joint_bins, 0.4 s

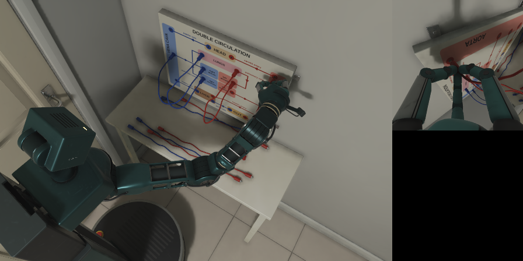R joints 39 70 85 45 -71 -158, 672 -223 442, 75 46 -49, -66 45 -60, 6, tips 0 -10 150, 10 6 151, -10 6 151. Torso joints 460. Base. Camera 30 -455 1262, 37 33 -87, 64 -76 -2

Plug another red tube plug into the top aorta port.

125 129 125 126 131 127 0 128 128 128 128 128 128 128 128 128 128 128 128 128
